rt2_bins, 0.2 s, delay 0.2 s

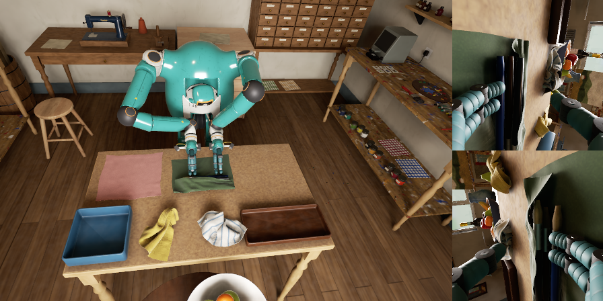R 465 -65 54, 90 0 -45, -45 0 -90, 50, tips 0 -34 145, 12 33 146, -12 33 147. L 465 64 54, 89 0 -45, 45 2 89, 56, tips 0 35 146, 12 -34 147, -12 -41 146. Base. Camera 1316 -81 1000, -71 14 -69, 13 99 7

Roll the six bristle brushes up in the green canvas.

0 129 128 129 127 143 128 132 128 127 128 128 130 128 128 129 128 129 128 129 128 143 126 127 128 129 128 128 127 128 128 127 128 128 128 128
